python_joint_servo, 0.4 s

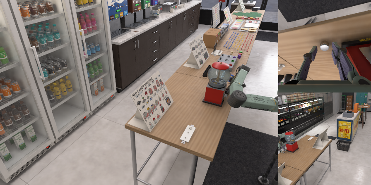R joints -39 100 71 130 88 95 101, 607 -180 40, 31 -7 -95, 22 98 0, 45. Torso joints 567. Base. Camera 503 1503 998, 43 -73 -53, -87 -50 -3
arm.servo_j([-0.676, 1.748, 1.232, 2.261, 1.542, 1.652, 1.758])
arm.gripper.move(0.045)
torso.move(0.567)
base.move(0.000, 0.000, 0.000)

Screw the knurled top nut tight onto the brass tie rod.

arm.servo_j([-0.678, 1.734, 1.262, 2.276, 1.570, 1.636, 1.749])
